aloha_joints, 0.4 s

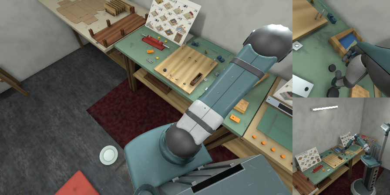R joints 66 45 108 -9 0, 304 -520 23, -1 1 -100, 40 -91 -1, 20, tips 17 22 107, 17 72 108, 6 44 74. Torso joints 695. Base. Camera 2 148 766, 47 -18 -87, -35 -94 0
[1.158, 0.779, 1.881, -0.155, -0.003, 0.21, 0.017, 0.022, 0.107, 0.017, 0.072, 0.108, 0.006, 0.044, 0.074, 0.695, 0.000, 0.000, 0.000]

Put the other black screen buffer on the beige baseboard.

[1.173, 0.801, 1.871, -0.173, -0.004, 0.22, 0.016, 0.022, 0.107, 0.017, 0.072, 0.107, 0.006, 0.044, 0.074, 0.695, 0.000, 0.000, 0.000]
